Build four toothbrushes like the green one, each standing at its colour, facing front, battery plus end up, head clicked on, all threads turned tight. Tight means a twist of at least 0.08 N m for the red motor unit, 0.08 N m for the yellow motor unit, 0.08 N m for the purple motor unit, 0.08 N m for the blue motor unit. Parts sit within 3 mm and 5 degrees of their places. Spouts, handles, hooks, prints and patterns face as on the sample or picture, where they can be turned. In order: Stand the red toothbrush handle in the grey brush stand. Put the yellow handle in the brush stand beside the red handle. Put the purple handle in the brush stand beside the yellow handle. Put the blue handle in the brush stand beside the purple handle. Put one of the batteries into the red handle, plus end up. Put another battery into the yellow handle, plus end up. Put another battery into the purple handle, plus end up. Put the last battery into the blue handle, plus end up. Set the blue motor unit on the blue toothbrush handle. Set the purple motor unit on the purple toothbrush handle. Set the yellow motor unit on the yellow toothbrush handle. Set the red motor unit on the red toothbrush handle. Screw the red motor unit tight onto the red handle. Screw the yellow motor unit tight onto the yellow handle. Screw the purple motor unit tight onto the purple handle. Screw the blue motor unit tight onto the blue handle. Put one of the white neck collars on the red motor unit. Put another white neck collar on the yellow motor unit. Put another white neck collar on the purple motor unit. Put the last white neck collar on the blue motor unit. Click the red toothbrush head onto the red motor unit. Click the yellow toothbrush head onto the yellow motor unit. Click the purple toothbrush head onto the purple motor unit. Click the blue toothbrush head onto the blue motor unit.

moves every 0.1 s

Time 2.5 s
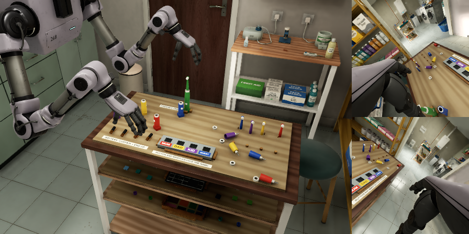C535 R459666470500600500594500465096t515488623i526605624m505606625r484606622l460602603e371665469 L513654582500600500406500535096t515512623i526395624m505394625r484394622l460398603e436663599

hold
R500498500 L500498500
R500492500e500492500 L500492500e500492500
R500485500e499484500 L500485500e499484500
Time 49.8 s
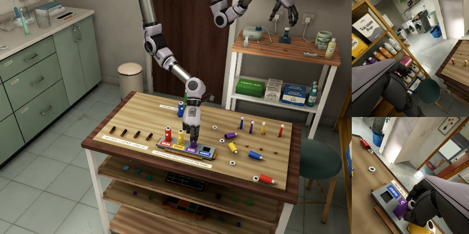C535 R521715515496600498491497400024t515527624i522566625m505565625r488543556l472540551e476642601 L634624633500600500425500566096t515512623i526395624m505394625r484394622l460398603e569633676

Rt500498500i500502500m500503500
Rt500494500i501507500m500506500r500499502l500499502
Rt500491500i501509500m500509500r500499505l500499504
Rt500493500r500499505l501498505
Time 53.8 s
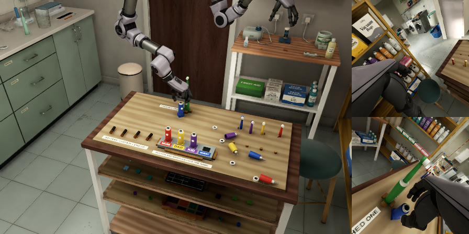C535 R507711584500600500599500486043t515518624i523575625m505575625r489540566l473538559e435636644 L634624633500600500425500566096t515512623i526395624m505394625r484394622l460398603e569633676

R500517499t500508500i499492500m500492500
R500513500t500510500i499490500m500490500
R500510500t500510500i500495500m500495500
R500505500t500503500i499495500m500495500
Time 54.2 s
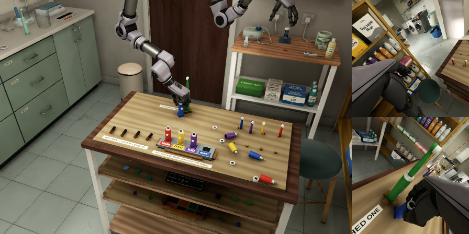C535 R507717584500600501599500486023t515528624i522566626m505566625r489540566l473538559e436637642 L634624633500600500425500566096t515512623i526395624m505394625r484394622l460398603e569633676

R499503500m500499500
Rt501508497i499493498m500495498r500500499l500500499
Rt502517495i499491497m500493497r500500497l500500497
Rt502520494i499490497m500492497
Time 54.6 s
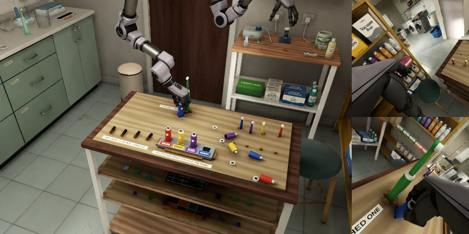C535 R507717584500600501599500485020t515529624i522564625m505563625r489540564l473538558e436637642 L634624633500600500425500566096t515512623i526395624m505394625r484394622l460398603e569633676

R500500500i499488497m500491497r500500497l500500498
Rt502519494i499488496r500500497l500500498
Rl500500498
R500498500r500500497l500500498
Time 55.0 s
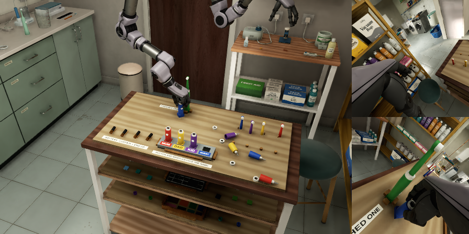C535 R507717584500600501599500486019t514529624i522564625m505563625r489540560l473538555e436637642 L634624633500600500425500566096t515512623i526395624m505394625r484394622l460398603e569633676

R500489500
R501479497500501500500t503520494r500501497l500501498
R509478481500507500500
R517485462500513500500
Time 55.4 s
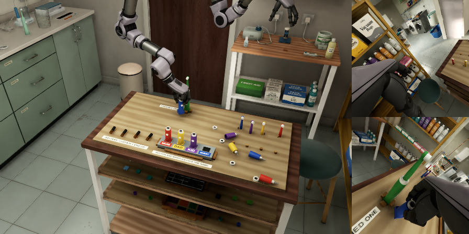C535 R508711582500600501598501482019t514529624i522564625m505563625r488541557l473539553e436637642 L634624633500600500425500566096t515512623i526395624m505394625r484394622l460398603e569633676

R524493450500516500500r500501499l500501498
R523499448500515501500
R523501446500515501500
R522500445500515501500
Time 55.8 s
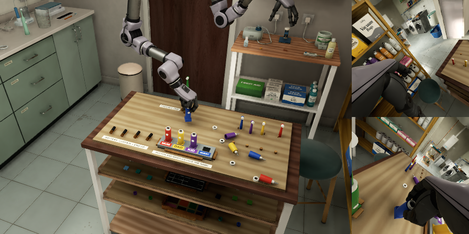C535 R517710560499600502592502461019t514529624i522564625m505563625r488542556l472539551e445642627 L634624633500600500425500566096t515512623i526395624m505394625r484394622l460398603e569633676

R522499446499515500500
R522498446499515500500
R521497446499514500500
R520496445499514500500
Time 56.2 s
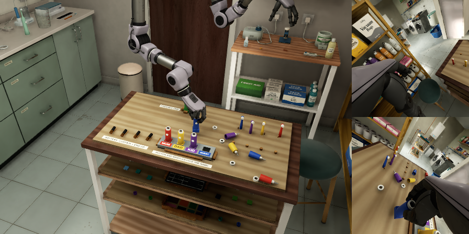C535 R526709538499600502582502443019t514529624i522564625m505563625r488542556l472539551e457644611 L634624633500600500425500566096t515512623i526395624m505394625r484394622l460398603e569633676

R519495446499514500500
R518496448499514500500
R516498453498513499500
R512502462498511499500
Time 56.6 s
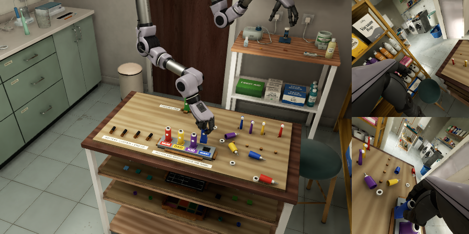C535 R533708516500600501569501428019t514529624i522564625m505563625r488542556l472539551e469641596 L634624633500600500425500566096t515512623i526395624m505394625r484394622l460398603e569633676

R507504477499508500500
R503505490
hold
hold
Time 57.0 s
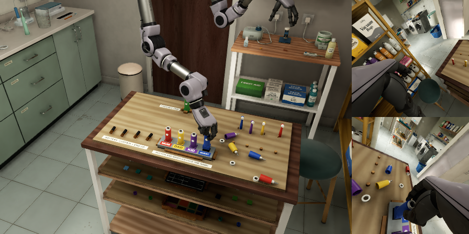C535 R535710510500600500564500423019t514529624i522564625m505563625r488542556l472539551e474639591 L634624633500600500425500566096t515512623i526395624m505394625r484394622l460398603e569633676

hold
hold
R500500500
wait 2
R500501500500501500500
R500504500500503500500
R501506500501503499500
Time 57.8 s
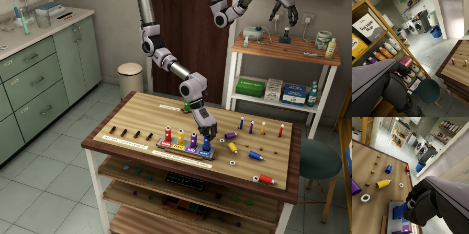C535 R535710510500600500563500422019t514529624i522564625m505563625r488542556l472539551e474640592 L634624633500600500425500566096t515512623i526395624m505394625r484394622l460398603e569633676

R501506499501502500500
R500505499500501500500
R500505500
R500506501
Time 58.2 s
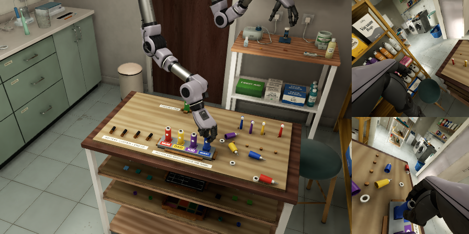C535 R535713510500600501561500421019t514529624i522564625m505563625r488542556l472539551e476639591 L634624633500600500425500566096t515512623i526395624m505394625r484394622l460398603e569633676

R500506500
R500506499
R500506500t504520493m500492497r500501499l500501500
R500506500
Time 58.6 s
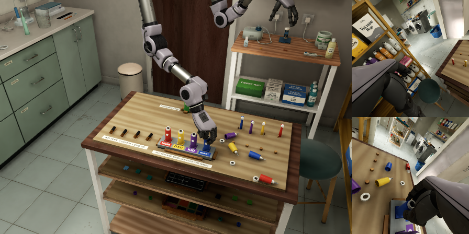C535 R535715510500600501561500421019t515529624i522564625m505563625r488542556l472540551e477639591 L634624633500600500425500566096t515512623i526395624m505394625r484394622l460398603e569633676

hold
R500500500
hold
hold
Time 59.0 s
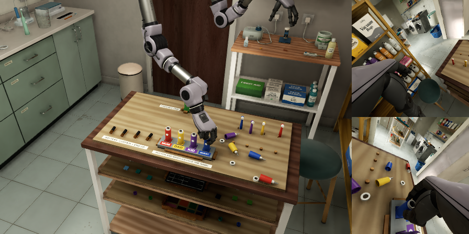C535 R535716510500600501561500421020t515529624i522564625m505563625r488543555l472540551e477639590 L634624633500600500425500566096t515512623i526395624m505394625r484394622l460398603e569633676

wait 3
R500500500t502518495i499490497m500493498
R500499500t501508498i500495499m500497499
Rt500499500i500501500m500500499
Rm500501500
hold
Rt500500499i500501500m500501500
Rt500499500i500502500m500502500
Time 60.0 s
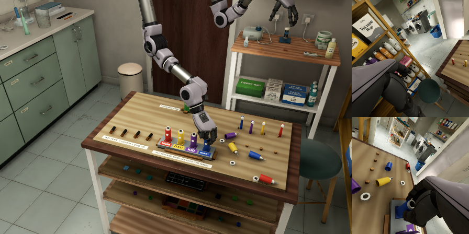C535 R535715510500600501561500421024t515527624i522566625m505564625r488543555l472540551e477639591 L634624633500600500425500566096t515512623i526395624m505394625r484394622l460398603e569633676

Rt500495500i501506500m500507500r500499502l500499501
Rt500491501i501509500m500510500r500499505l500499504
Rm500509500r500499505l500499504
Rr500499505l500499505
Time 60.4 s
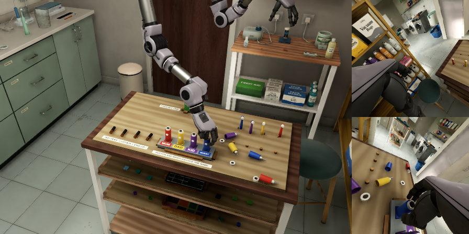C535 R535715510500600501561500421040t515519624i523574625m505574625r488542560l472539554e477639591 L634624633500600500425500566096t515512623i526395624m505394625r484394622l460398603e569633676

R500499500r500499505l500499504
R500490500r500499505l500499504
R500478500r500499503
R499470500
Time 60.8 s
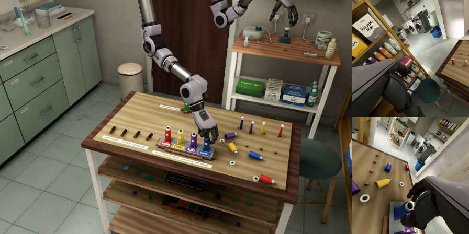C535 R535711510500600501561500421043t515518624i523575625m505576625r489540565l473538559e475639591 L634624633500600500425500566096t515512623i526395624m505394625r484394622l460398603e569633676

R500468500
R500479501
R500490500
hold
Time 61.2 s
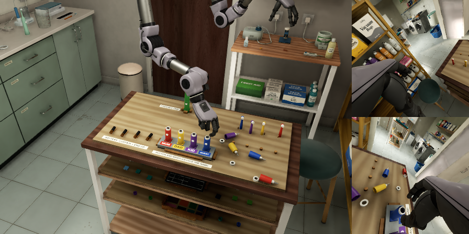C535 R535702510501600501561500421043t515517624i523575625m505576625r489540566l473538559e472640593 L634624633500600500425500566096t515512623i526395624m505394625r484394622l460398603e569633676

hold
hold
Rt500498501i500503501m500498499
Rt500490501i501512502m500484491
Rt500480501i502522501m500472474
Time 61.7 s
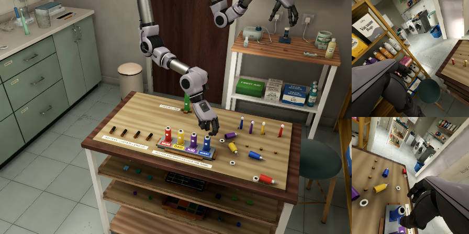C535 R535702510500600501561500421048t515511626i524584627m505565619r489540566l473538559e472640592 L634624633500600500425500566096t515512623i526395624m505394625r484394622l460398603e569633676

Rt500475498i502524498m500474462
Rt500481497m500485466
Ri501507498m500495477
Rm500499490
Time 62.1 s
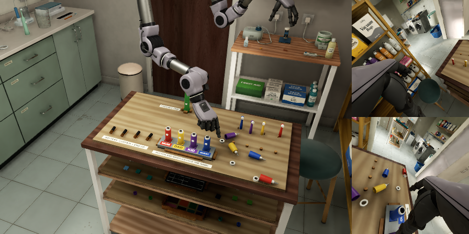C535 R535702510500600501561500421070t515489623i526604625m505543578r489540566l473538559e472640592 L634624633500600500425500566096t515512623i526395624m505394625r484394622l460398603e569633676

Rm500500495
Rt501500500i500499500m500500498
R489501503501499500500t500504501i499495501
R475502508502498500500t500507501i499492501m500500499
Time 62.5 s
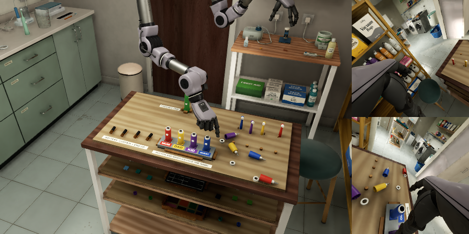C535 R533702511500600501562501421067t515491624i525601625m505543575r489540566l473538559e471640593 L634624633500600500425500566096t515512623i526395624m505394625r484394622l460398603e569633676

R459505512502497499500t500509501i499491501
R450505515503496498500t500510500i499490500
R444506517503496499500t500510497i499490495
R444506517503495499500t500511492i499490491
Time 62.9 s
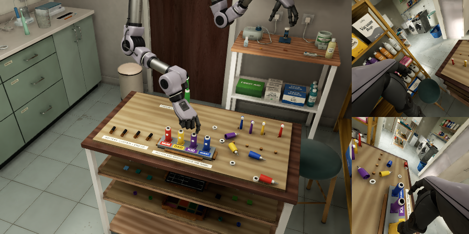C535 R512704517502600505566503425046t515504623i524586623m505544574r489540566l473538559e450641596 L634624633500600500425500566096t515512623i526395624m505394625r484394622l460398603e569633676

R444507517503495498500t500511488i499491488
R443507516504495498500t500510487i499491488
R444507516504496499500t500510492i499491493
R443508517504496499500t500510496i499491497
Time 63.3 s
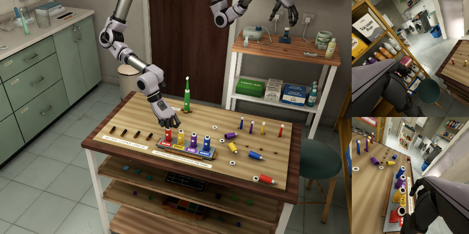C535 R489707524503599510571505429026t515518609i523574610m505544574r489540566l473538559e425633596 L634624633500600500425500566096t515512623i526395624m505394625r484394622l460398603e569633676

R443509517503496499500t500510499
R443509517503495498500t500505500i500495500
R444509516503495498500t500502500i500495500
R444510516504495499500
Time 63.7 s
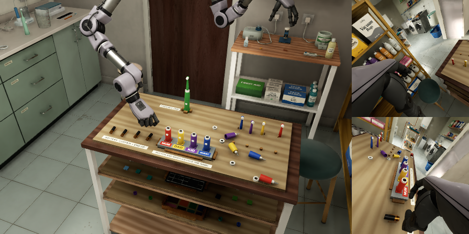C535 R466711531505599514575505435015t516525609i523567610m505544574r489540566l473538559e405619594 L634624633500600500425500566096t515512623i526395624m505394625r484394622l460398603e569633676

R445512516504496499500t500501500
R445513517504496499500t500502500
R446514516503496499500t500501500
R450514515503496499500t500501499i500497499m500500499
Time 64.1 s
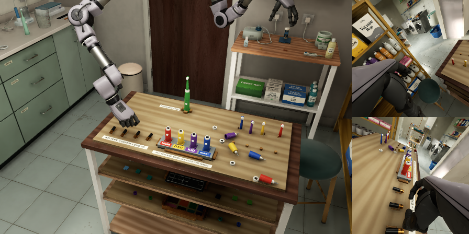C535 R444716538505598518579507439013t516527609i523565610m505544574r489540566l473538559e396606589 L634624633500600500425500566096t515512623i526395624m505394625r484394622l460398603e569633676

R452516515504496499500i500499500m500500501
R450520515504495499500t500501500i500501500m500500501
R456523512503495499500
R465527510503496498500i500501500
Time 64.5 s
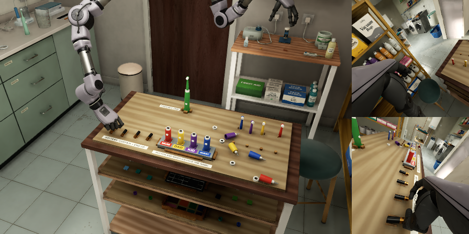C535 R425724544505597522583508445012t516527609i523565610m505544575r489540566l473538559e397606586 L634624633500600500425500566096t515512623i526395624m505394625r484394622l460398603e569633676

R479524508m500500499
R490516505502498499500
R496507502
R499503500
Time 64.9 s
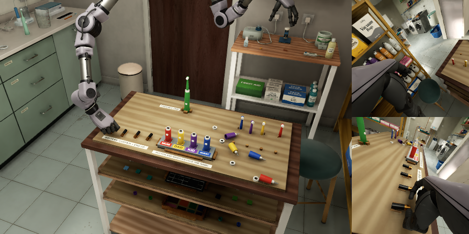C535 R420730545506597525584508447012t516527609i523565610m505544574r489540566l473538559e403614586 L634624633500600500425500566096t515512623i526395624m505394625r484394622l460398603e569633676

R500501501500500501500
hold
hold
R500500499
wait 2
